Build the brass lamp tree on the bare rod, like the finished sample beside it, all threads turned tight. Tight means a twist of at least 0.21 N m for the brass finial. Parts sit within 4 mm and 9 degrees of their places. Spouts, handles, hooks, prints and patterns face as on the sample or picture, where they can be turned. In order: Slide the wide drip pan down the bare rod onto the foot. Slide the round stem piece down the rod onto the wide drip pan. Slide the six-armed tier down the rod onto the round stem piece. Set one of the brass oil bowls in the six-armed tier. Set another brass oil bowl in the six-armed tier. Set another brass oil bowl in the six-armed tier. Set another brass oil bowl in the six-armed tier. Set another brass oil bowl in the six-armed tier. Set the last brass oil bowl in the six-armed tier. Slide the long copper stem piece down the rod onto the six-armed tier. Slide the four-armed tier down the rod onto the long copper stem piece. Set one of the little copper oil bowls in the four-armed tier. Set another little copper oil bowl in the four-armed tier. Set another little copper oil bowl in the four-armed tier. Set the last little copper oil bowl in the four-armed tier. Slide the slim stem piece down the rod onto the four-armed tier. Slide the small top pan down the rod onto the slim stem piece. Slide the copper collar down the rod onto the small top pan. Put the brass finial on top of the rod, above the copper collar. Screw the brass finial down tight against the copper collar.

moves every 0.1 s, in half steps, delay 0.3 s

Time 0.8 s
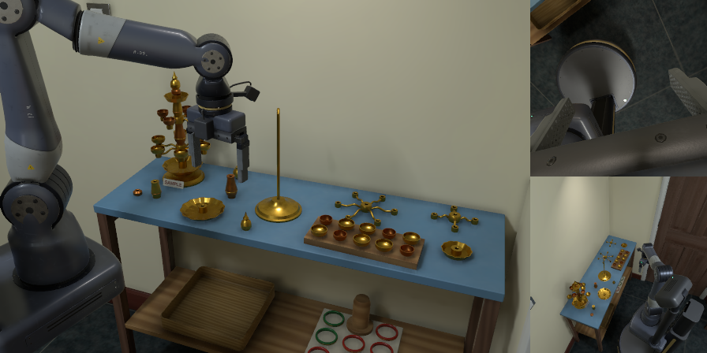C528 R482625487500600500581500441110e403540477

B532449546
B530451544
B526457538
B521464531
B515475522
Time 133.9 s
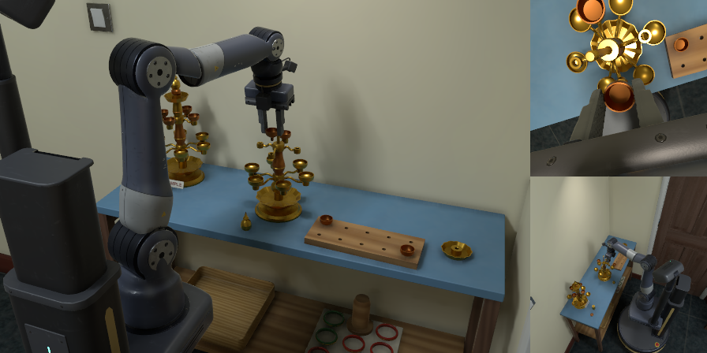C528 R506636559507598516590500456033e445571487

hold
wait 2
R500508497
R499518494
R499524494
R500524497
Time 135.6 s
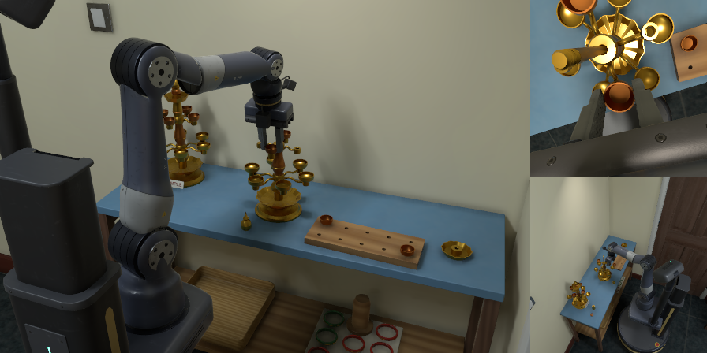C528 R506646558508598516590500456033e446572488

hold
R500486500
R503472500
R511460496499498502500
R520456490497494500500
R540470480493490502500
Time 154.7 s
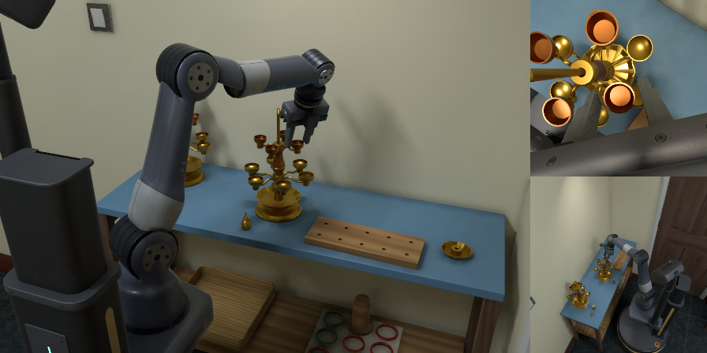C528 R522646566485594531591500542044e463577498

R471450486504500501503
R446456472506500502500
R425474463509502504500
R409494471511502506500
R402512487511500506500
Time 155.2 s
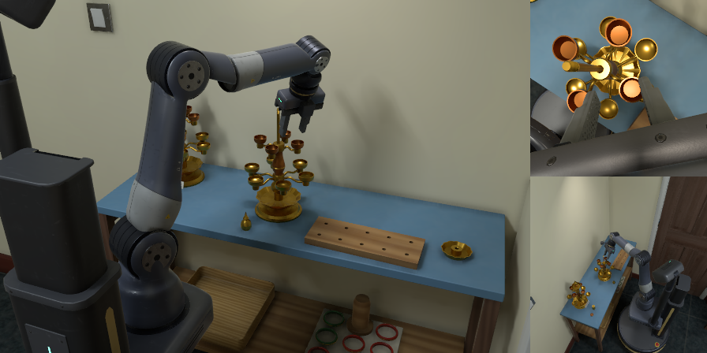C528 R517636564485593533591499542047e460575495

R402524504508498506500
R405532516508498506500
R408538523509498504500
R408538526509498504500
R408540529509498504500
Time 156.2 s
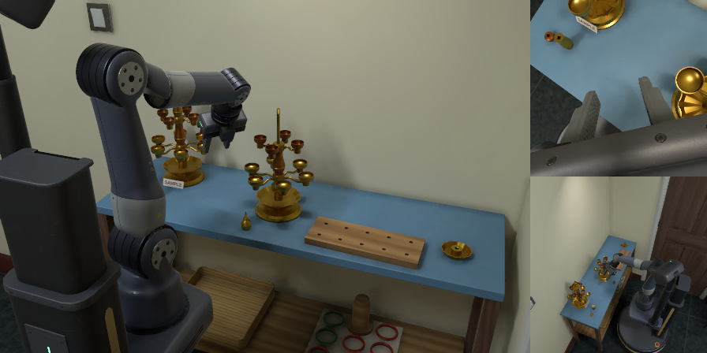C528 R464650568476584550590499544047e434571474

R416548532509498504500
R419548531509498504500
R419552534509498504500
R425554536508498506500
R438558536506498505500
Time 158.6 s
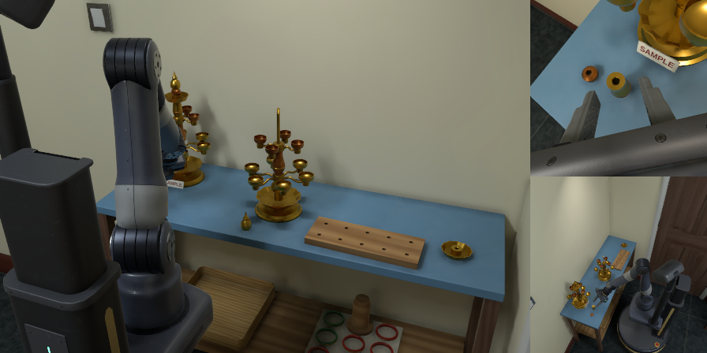C528 R423683590470574560589499546047e438574502

R496530509
R499522504
R500512500
hold
R501500498
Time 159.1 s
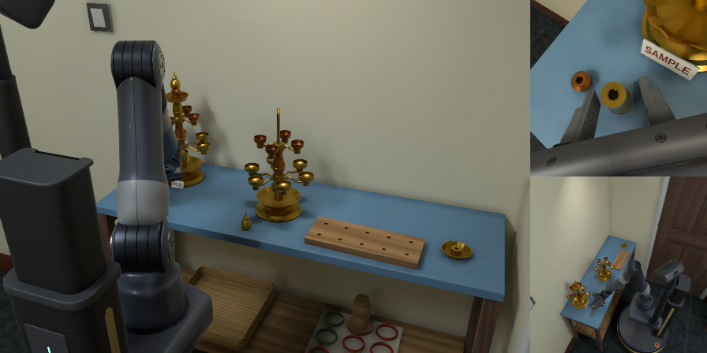C528 R421693595470574560589499546047e437578514

hold
R501500498500500500460
R501498498500500500460
R500498500500500500460
R500498500500500500466
hold
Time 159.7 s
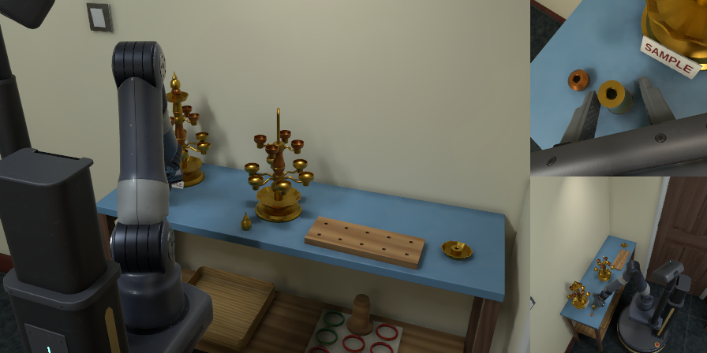C528 R421694594470574560589499546043e437578515

hold
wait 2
R501490498
R502480497
R505466496
R509452494
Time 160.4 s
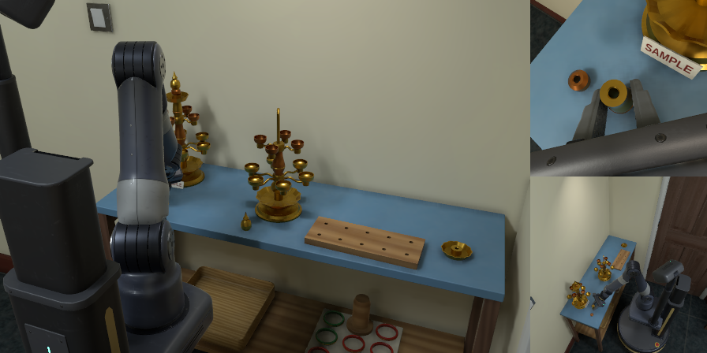C528 R421694595470574560589499546029e437578515

R524434485500502500500
R540418477500504500500
R553414470500506500500
R561416466500506500500
R564420468499506502500
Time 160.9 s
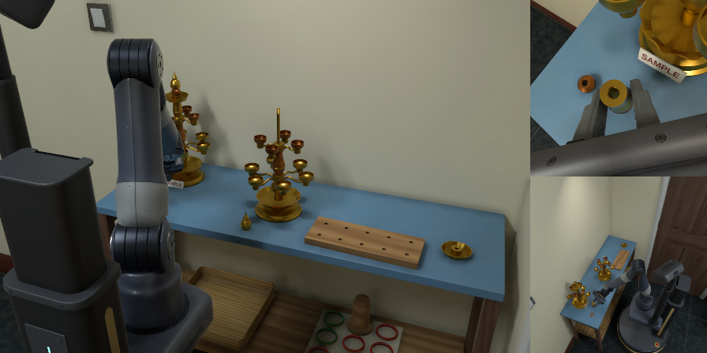C528 R423683593470574560589499545029e438574504

R569420472500508500500
R571420476500508500500
R574420478500506500500
R575422484500506500500
R575422487500506500500
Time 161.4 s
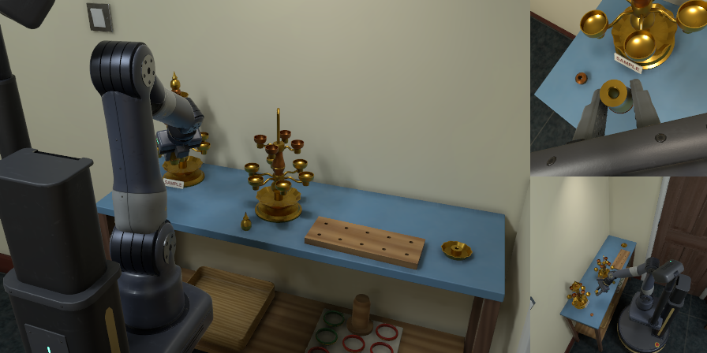C528 R440660585474574561592500540029e437571480

R576422489500506500500
R576422492502506501500
R576422492502506501500
R577422491500508500500
R576424492500508500500
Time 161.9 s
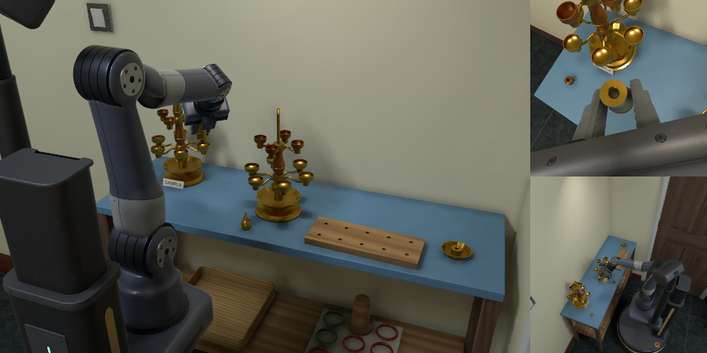C528 R462637580478575563594500534029e433571473

R576422492501506498500
R580428490501506498500
R584434488500508500500
R587450488500508500500
R588470483500508500500
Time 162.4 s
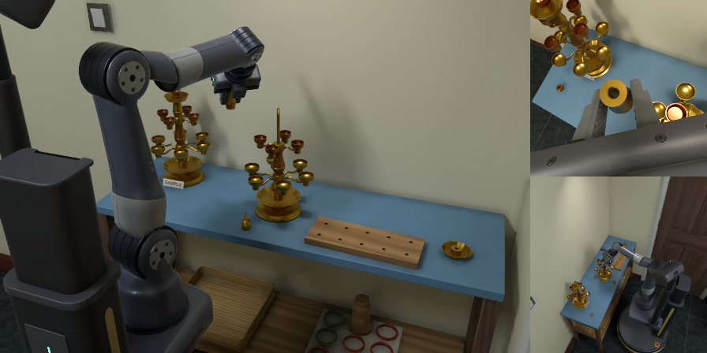C528 R481617577481574564596500528029e436571477

R582500481500508500500
R568524483501506498500
R543532490
R518528496500502500500
R504516498
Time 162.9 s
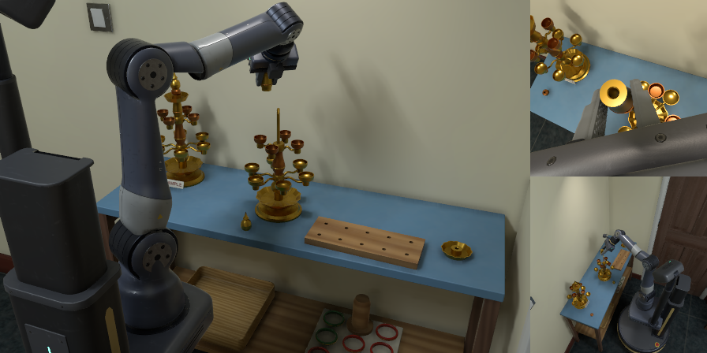C528 R504607573486575565598500521029e445571484

hold
hold
hold
hold
hold
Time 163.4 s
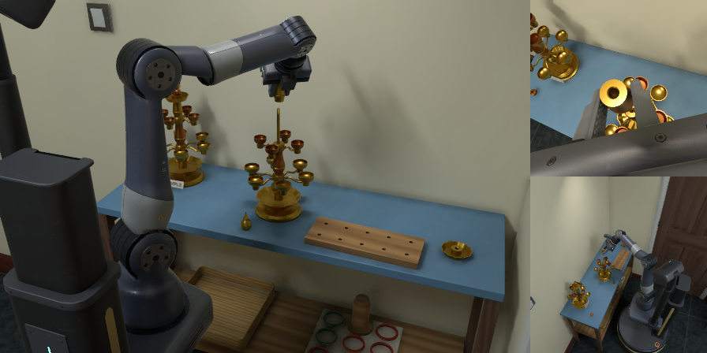C528 R510613572487575565598500519029e448572486

R498500499
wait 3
R498510499
R497520498
R497524498
R498522499
R500522500
R500524500
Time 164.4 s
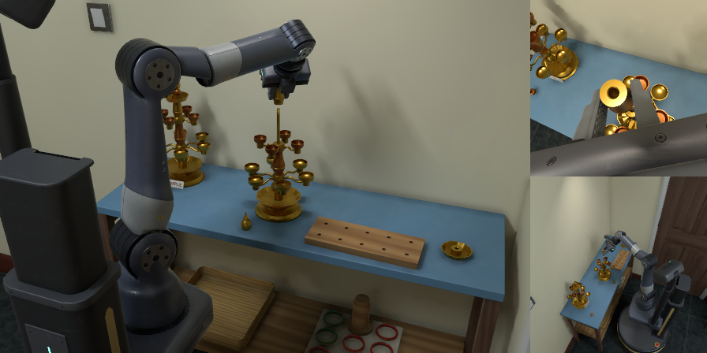C528 R510616571487575565598500519029e447572485

R501540498
R501558498
R500574497
R498578499
R500562500
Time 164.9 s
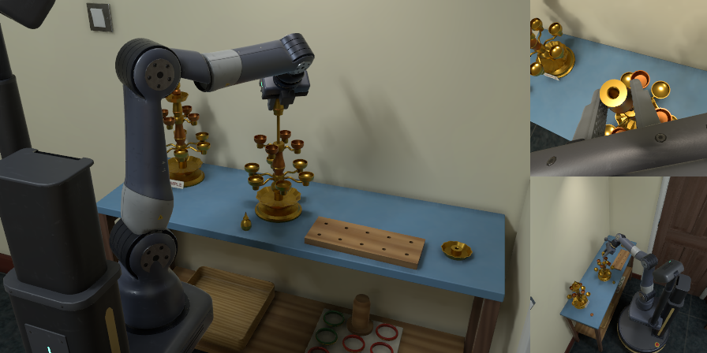C528 R510624572487575565598500520029e448572486

R501542498
R500520497
R498506499500500500517
R500500500
hold
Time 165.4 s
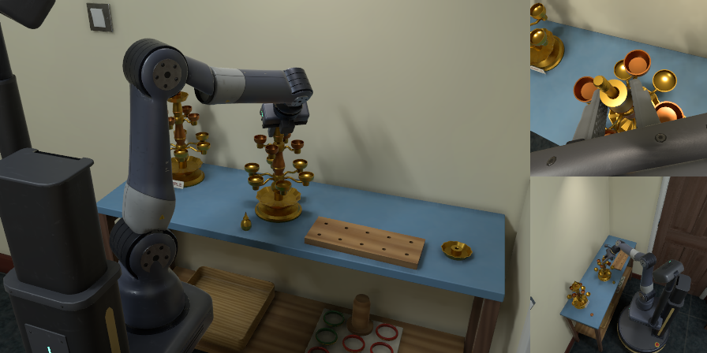C528 R510641572487574565598500519029e451572488

hold
hold
hold
R502490491
R504480481
R513476462500502500500
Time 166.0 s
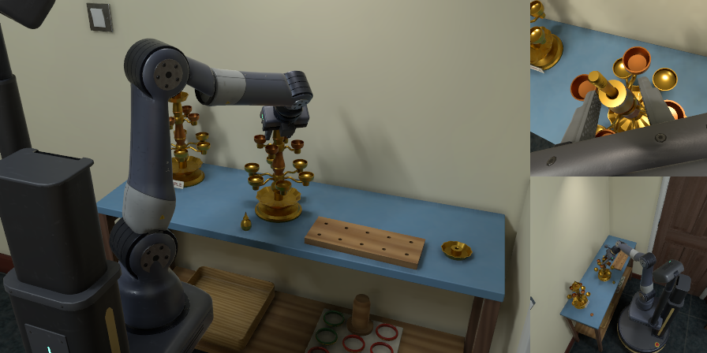C528 R510642571487575565598500520046e451572488

R525478446500504500540
R549486435498508499500
R570498430496512499500
R582514434494516501500
R586524442494516501500
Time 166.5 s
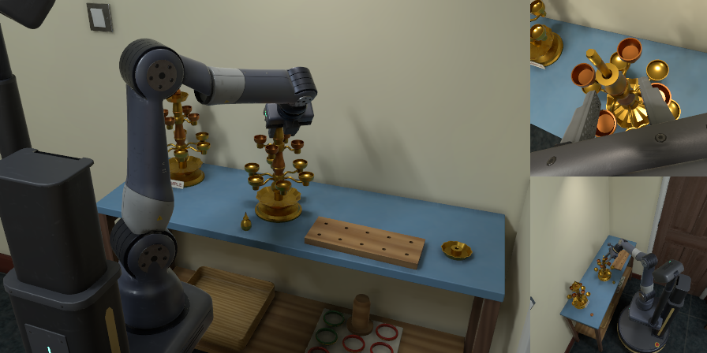C528 R513638564488574566598500518050e449572485

R590530447494518498500
R591534449494518498500
R592536451493518500500
R591538453494520501500
R588536453496518499500
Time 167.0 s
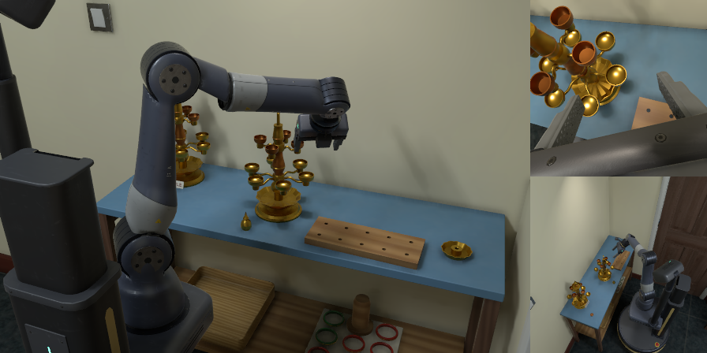C528 R537643545499578563600500502086e462574485

R588534453494518498500
R583534460494518501500
R580536460494518501500
R583538460494516501500
R586540459496516499500
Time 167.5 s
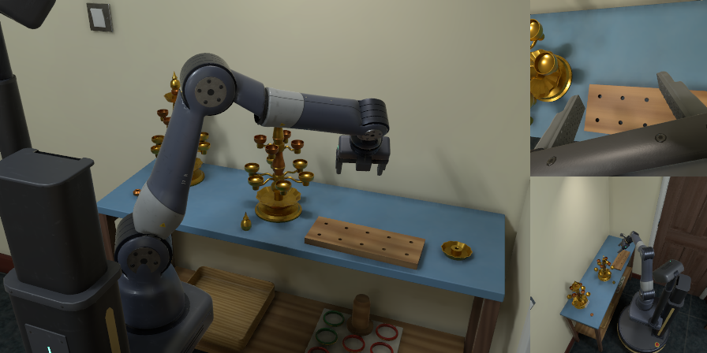C528 R560652533508581559599500487086e475580485

R589544459496518499500
R587544461494518501500
R589546459494518501500
R586548462494518501500
R584552468494518501500
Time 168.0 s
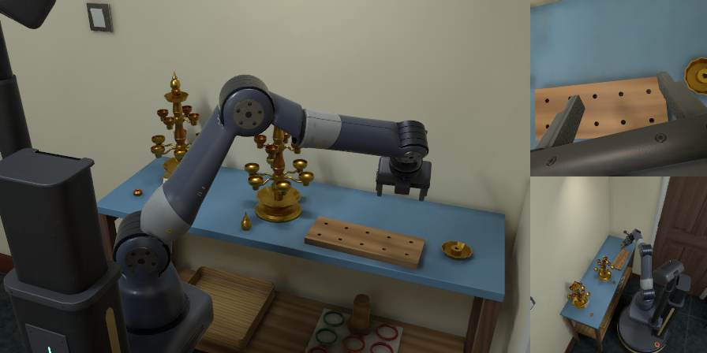C528 R583663522516583553596500471086e493590483

R582558474497516500500
R573562483497512500500
R559560492497510500500
R537546500498506499500
R518528506
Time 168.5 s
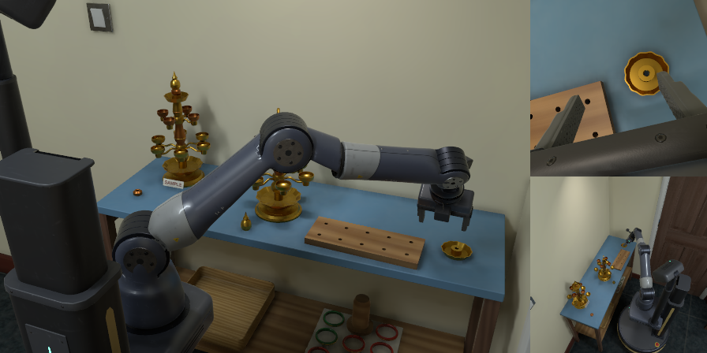C528 R609679512522586546590501455086e515615482

R505510506
hold
hold
R498498499500502500500
hold
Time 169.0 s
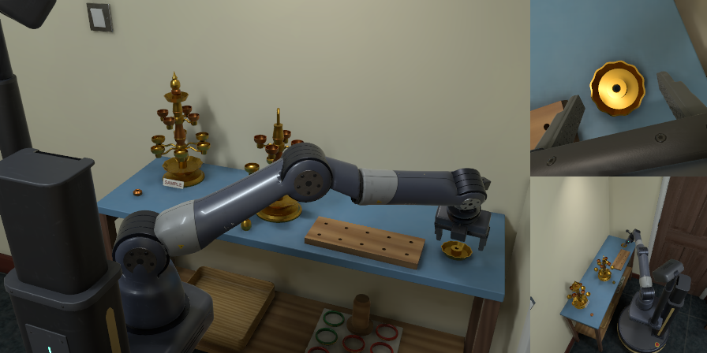C528 R617688512524587544588500452086e519624482

hold
hold
hold
R497496500
hold
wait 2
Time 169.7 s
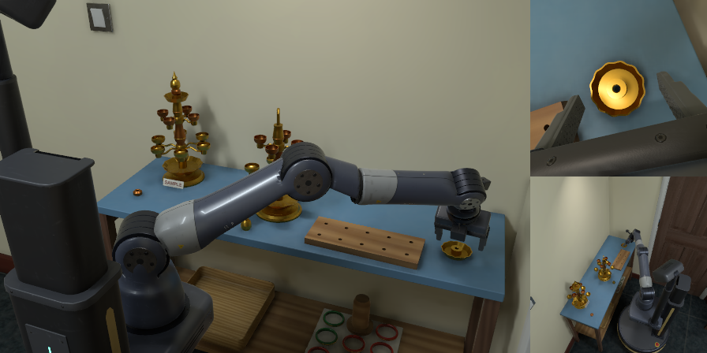C528 R617688512524587544587500452086e519623482

R498508509
R501520516
R502532517
R503534512
R500524507
R499510502
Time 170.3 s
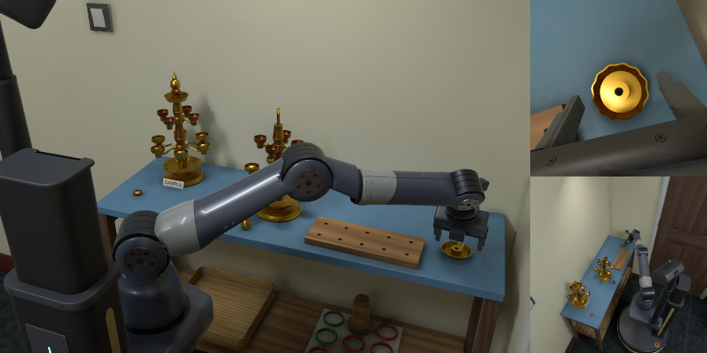C528 R617691514524587544588500452086e520625484

hold
hold
R497498500500500500460
R497498500500500500460
R499498502500500500460
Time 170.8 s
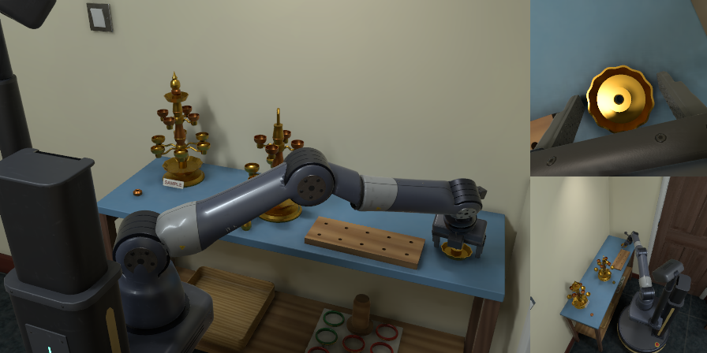C528 R618696515524587544587500452086e521627484

R500498500500500500460
R498498499500500500490
R497498500500500500490
R497498500500500500490
hold
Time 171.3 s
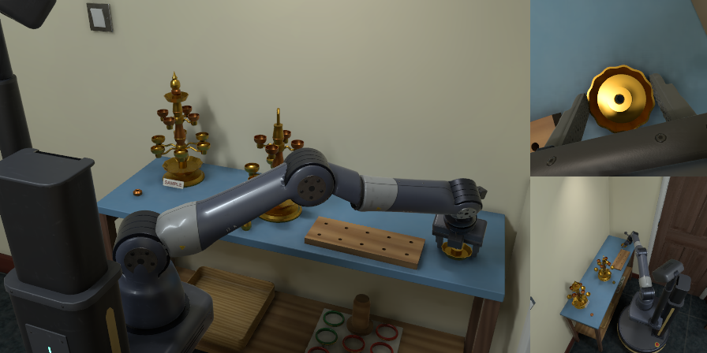C528 R618696516524587544587500452070e521628484

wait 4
R497484500
R494466501
R481440508501498498500
R464422518501494498500
R447414527498492499500
R436420532499492502500
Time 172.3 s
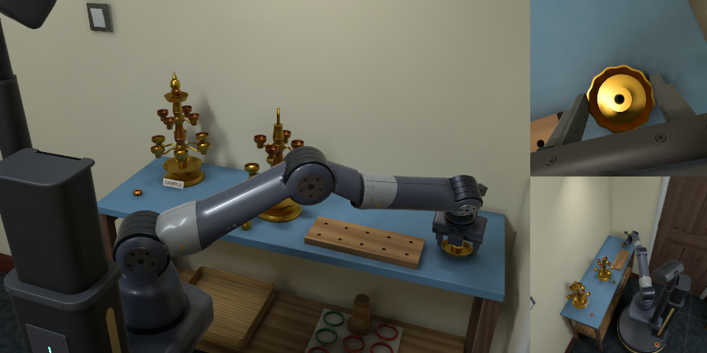C528 R617693516524587544587500452070e520626484

R428426536500492500500
R424430538500492500500
R421428538500490500500
R421430538500490500500
R424432538500490500500
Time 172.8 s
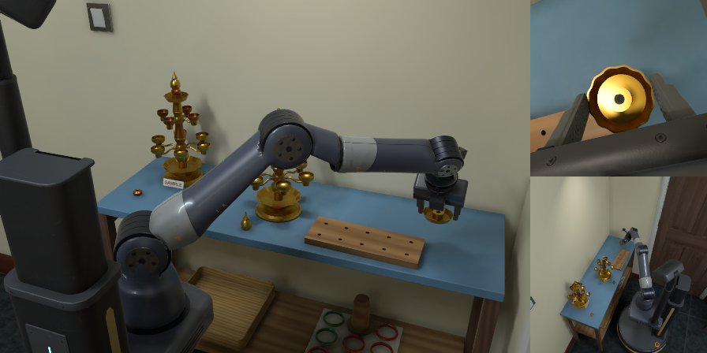C528 R601671524522586545591499458070e504601488

R424432538500490503500
R424432538500490503500
R423434539500490500500
R423434539500490500500
R421434538500490500500
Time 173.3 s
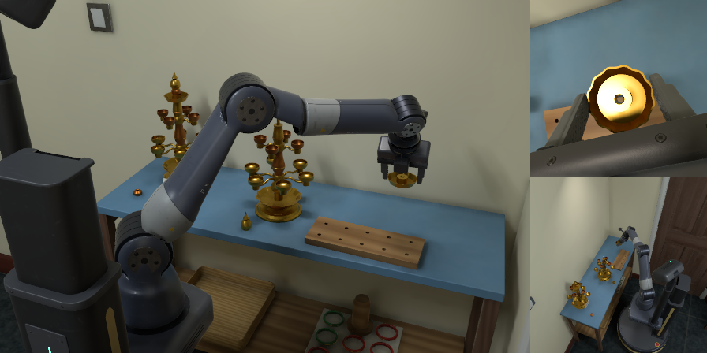C528 R582654534518587547594500465070e490589489

R420434540500490500500
R420434540500490500500
R421434541502490501500
R423436539502490501500
R419436541500490500500
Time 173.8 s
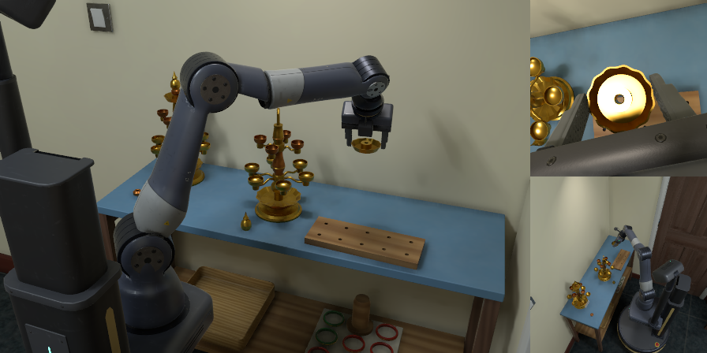C528 R558634546513587548597499475070e469578490

R419438541500490500500
R417442543500490500500
R416448542502490501500
R412456544502488501500
R415472543499488502500
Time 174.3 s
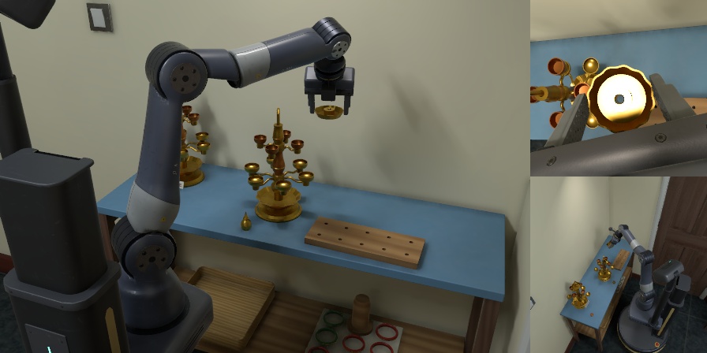C528 R537617558509587549599499484070e456573489

R423498539499490502500
R433520532502492501500
R460528520
R484526508500498500500
R496516502
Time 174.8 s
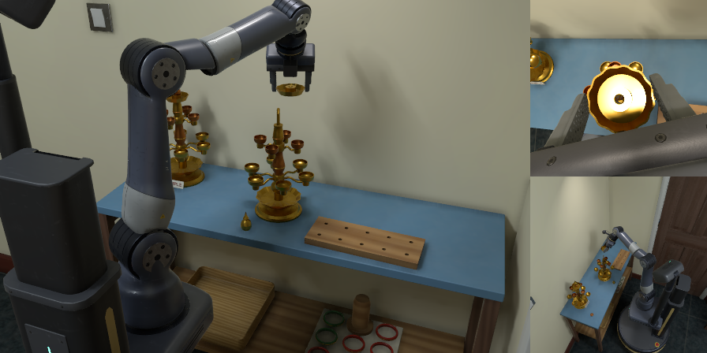C528 R514611570503587550600500494070e447572487

hold
hold
hold
hold
hold
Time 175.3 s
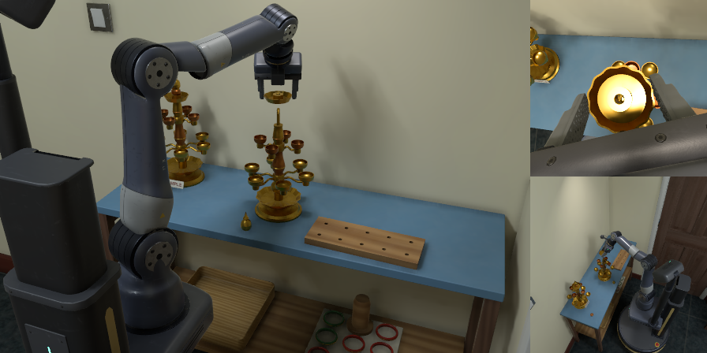C528 R510615572503587550600500495070e446571486

R501500498
hold
R501500498
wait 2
R500504497500494500500
R500510497500490500500
R500518497500492500500
R500526497500494500500
R498526499
R500522500
